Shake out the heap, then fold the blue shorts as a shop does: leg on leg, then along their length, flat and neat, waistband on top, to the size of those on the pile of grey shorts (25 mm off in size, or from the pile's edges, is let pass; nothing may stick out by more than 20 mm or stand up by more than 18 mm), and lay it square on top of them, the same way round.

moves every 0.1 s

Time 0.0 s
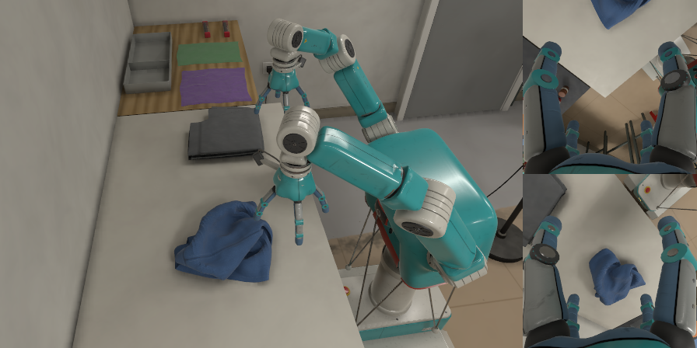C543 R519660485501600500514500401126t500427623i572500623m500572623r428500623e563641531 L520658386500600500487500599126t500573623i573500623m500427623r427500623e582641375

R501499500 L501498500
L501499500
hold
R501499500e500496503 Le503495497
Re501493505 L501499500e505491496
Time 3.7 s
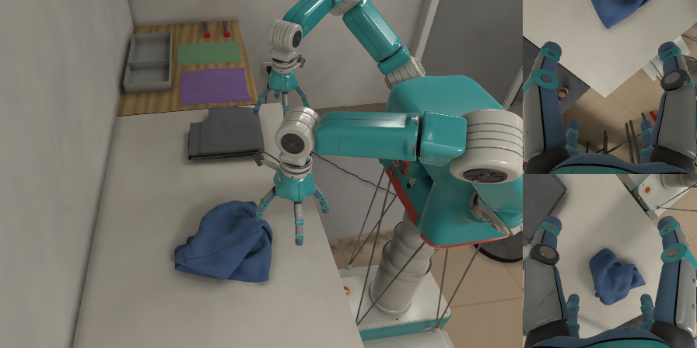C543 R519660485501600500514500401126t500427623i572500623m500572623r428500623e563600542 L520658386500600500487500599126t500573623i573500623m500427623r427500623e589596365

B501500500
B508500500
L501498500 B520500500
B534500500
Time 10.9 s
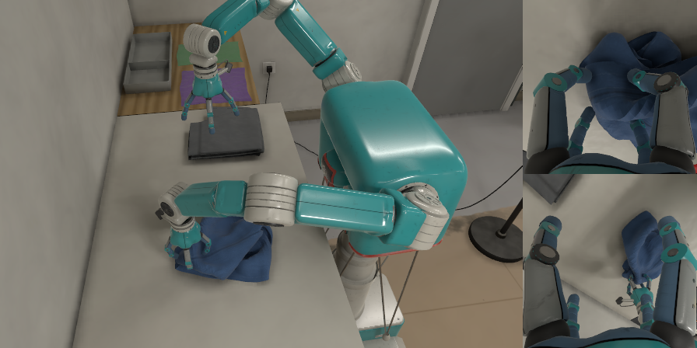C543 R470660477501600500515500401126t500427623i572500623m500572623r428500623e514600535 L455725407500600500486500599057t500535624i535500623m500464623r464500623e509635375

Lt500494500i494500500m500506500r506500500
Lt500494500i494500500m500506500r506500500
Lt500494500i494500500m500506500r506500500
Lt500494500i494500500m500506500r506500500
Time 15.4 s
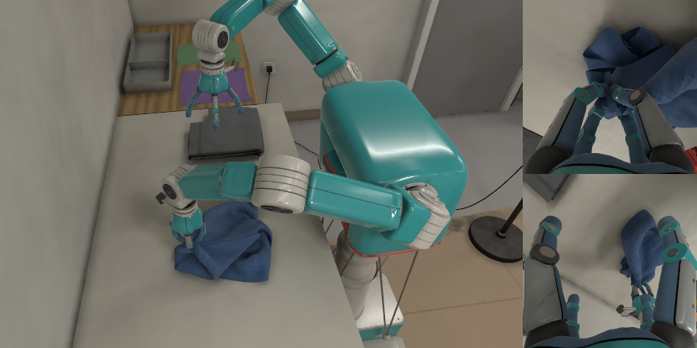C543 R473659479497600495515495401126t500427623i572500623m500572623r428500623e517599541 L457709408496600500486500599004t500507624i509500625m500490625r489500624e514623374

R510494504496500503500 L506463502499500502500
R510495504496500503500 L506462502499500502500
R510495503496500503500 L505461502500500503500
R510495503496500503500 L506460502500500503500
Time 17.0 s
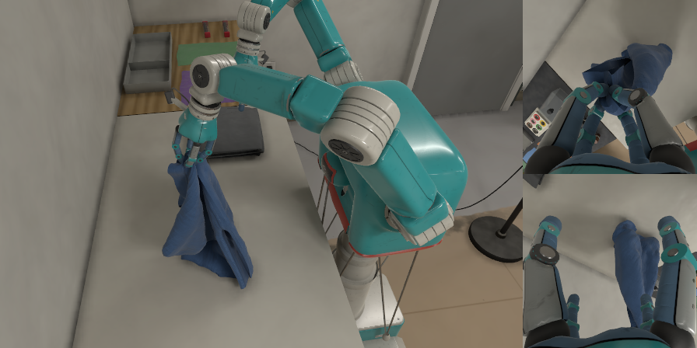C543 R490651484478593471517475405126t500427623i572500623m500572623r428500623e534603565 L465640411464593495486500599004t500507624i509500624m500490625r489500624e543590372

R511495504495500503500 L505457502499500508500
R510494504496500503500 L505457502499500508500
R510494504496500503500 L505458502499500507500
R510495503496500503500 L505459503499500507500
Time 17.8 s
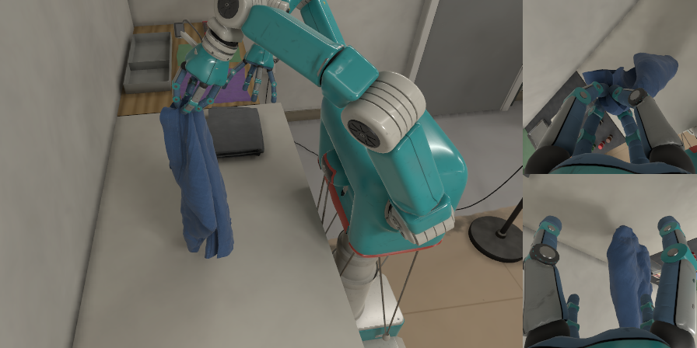C543 R497648487470587461520465408126t500427623i572500623m500572623r428500623e542609575 L468606413446584493486500599004t500507624i509500624m500491625r489500624e550585374

R509495504496500502500 L504465503499500507500
R508496503496500503500 L504466501499500507500
R508496502497500503500e503511508 L504468501499500506500
R507496502498500502500e501509507 L503471502499500505500
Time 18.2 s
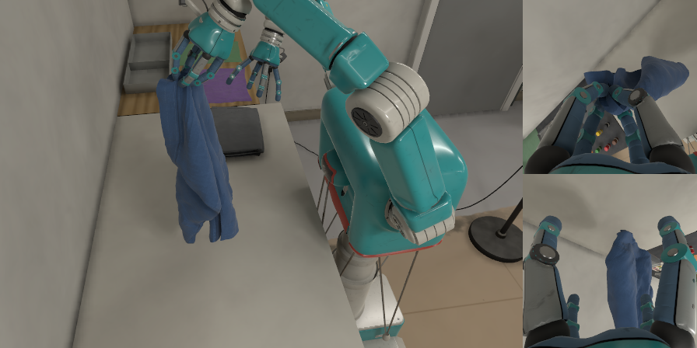C543 R501646488466583456521461410126t500427623i572500623m500572623r428500623e544613578 L469592413438578491486500599004t500507624i509500624m500491625r489500624e552584379

R505498502 L502481501
R502498501499500500500
hold
L500499500500500501500
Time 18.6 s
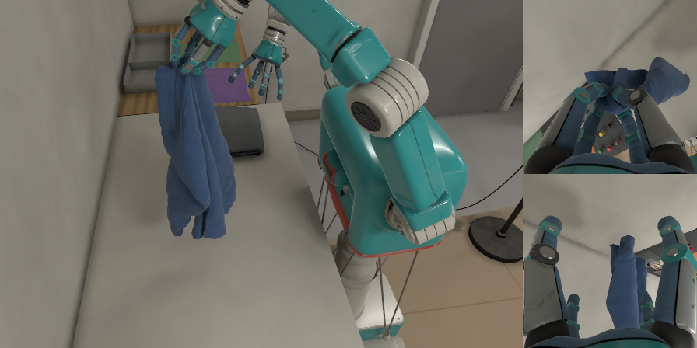C543 R502646489466582455521460411126t500427623i572500623m500572623r428500623e544615580 L469588413437577491486500599004t500507624i509500624m500491625r489500624e552584381

R501499500
hold
hold
hold
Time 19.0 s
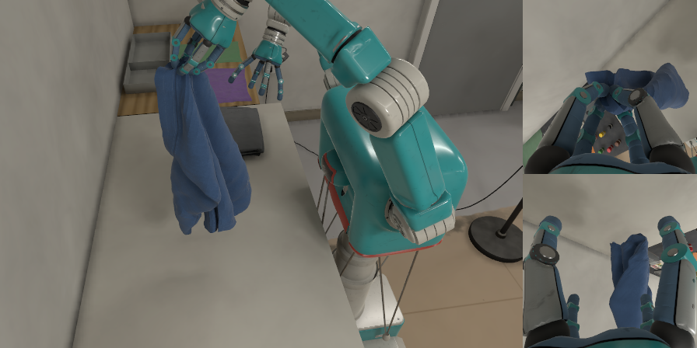C543 R502646489466583455521460411126t500427623i572500623m500572623r428500623e544615580 L469588413436576491486500599004t500507624i509500624m500491625r489500624e552583380

R501498500
R501497500
hold
hold
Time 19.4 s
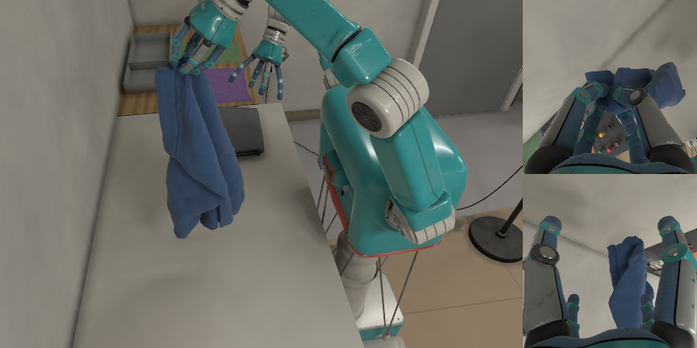C543 R502645489466583455521460411126t500427623i572500623m500572623r428500623e544615580 L469588413436576491486500599004t500507624i509500624m500491625r489500624e552583380

hold
hold
hold
hold
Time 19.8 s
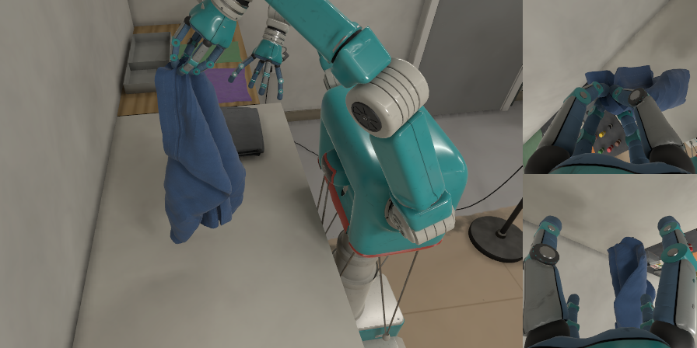C543 R502645489466583455521460411126t500427623i572500623m500572623r428500623e544615580 L469588413436576491486500599004t500507624i509500624m500491625r489500624e552583380

hold
hold
hold
hold
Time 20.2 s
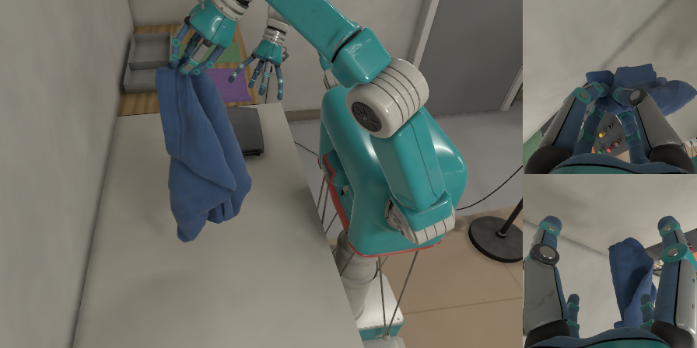C543 R502645489466583455521460411126t500427623i572500623m500572623r428500623e544615580 L469588413436576491486500599004t500507624i509500624m500491625r489500624e552583380

hold
hold
hold
hold
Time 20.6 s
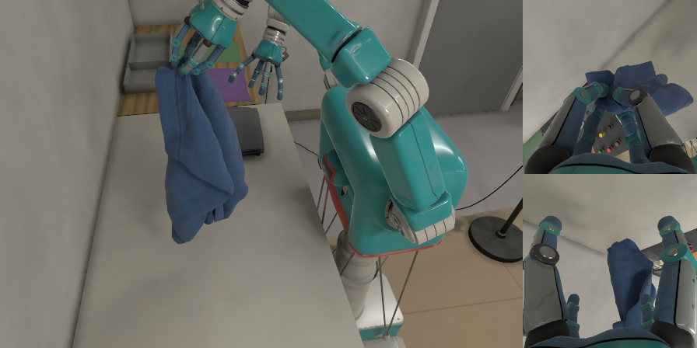C543 R502645489466583455521460411126t500427623i572500623m500572623r428500623e544615580 L469588413436576491486500599004t500507624i509500624m500491625r489500624e552583380

hold
hold
hold
hold
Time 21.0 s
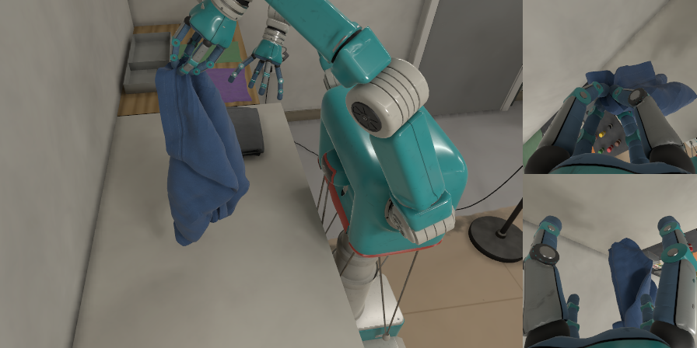C543 R502645489466583455521460411126t500427623i572500623m500572623r428500623e544615580 L469588413436576491486500599004t500507624i509500624m500491625r489500624e552583380

hold
hold
hold
hold
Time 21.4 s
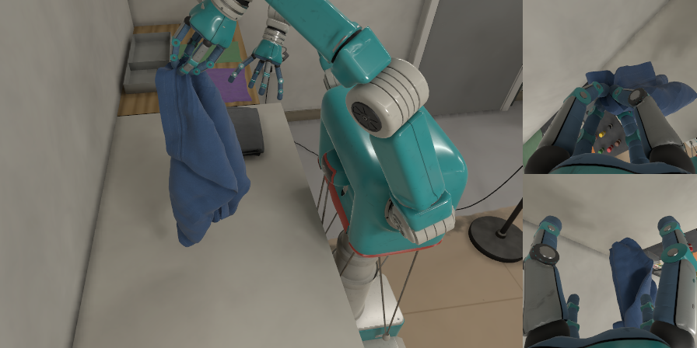C543 R502645489466583455521460411126t500427623i572500623m500572623r428500623e544615580 L469588413436576491486500599004t500507624i509500624m500491625r489500624e552583380

hold
hold
hold
hold
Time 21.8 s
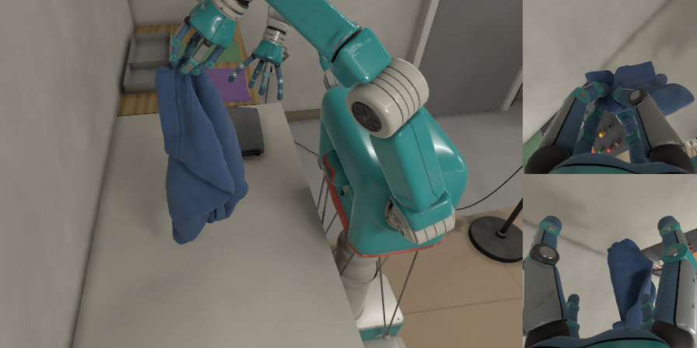C543 R502645489466583455521460411126t500427623i572500623m500572623r428500623e544615580 L469588413436576491486500599004t500507624i509500624m500491625r489500624e552583380

hold
hold
hold
hold
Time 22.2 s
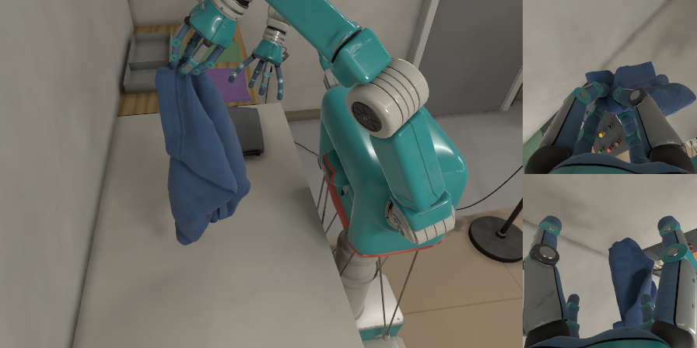C543 R502645489466583455521460411126t500427623i572500623m500572623r428500623e544615580 L469588413436576491486500599004t500507624i509500624m500491625r489500624e552583380

hold
hold
hold
hold
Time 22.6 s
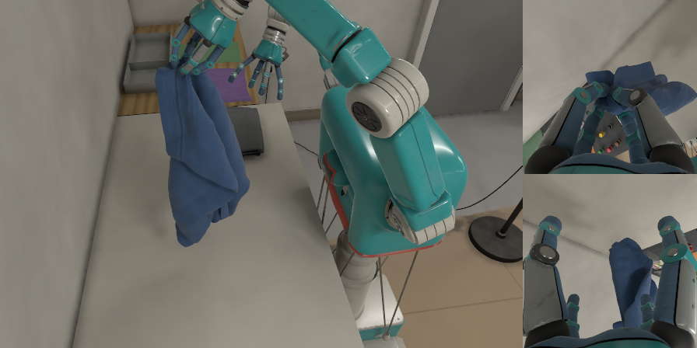C543 R502645489466583455521460411126t500427623i572500623m500572623r428500623e544615580 L469588413436576491486500599004t500507624i509500624m500491625r489500624e552583380

hold
hold
hold
hold
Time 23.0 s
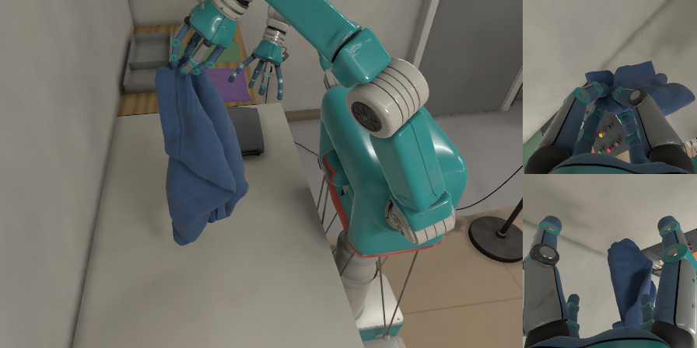C543 R502645489466583455521460411126t500427623i572500623m500572623r428500623e544615580 L469588413436576491486500599004t500507624i509500624m500491625r489500624e552583380

hold
hold
hold
hold
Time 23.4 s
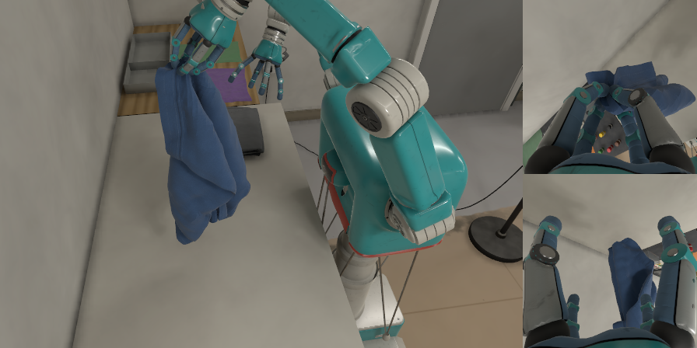C543 R502645489466583455521460411126t500427623i572500623m500572623r428500623e544615580 L469588413436576491486500599004t500507624i509500624m500491625r489500624e552583380

hold
hold
hold
hold
